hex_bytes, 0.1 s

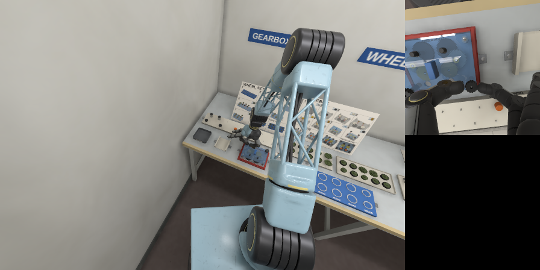R 304 898 646, -2 100 2, -81 -3 59, 25, tips 0 -28 158, 30 125 157, 0 20 160, -30 122 160. Base. Camera 931, 0 78 63, 100 0 0

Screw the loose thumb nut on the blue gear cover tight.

8007F68058017FF7D8DE5800819801800800800800841803800800800800800800
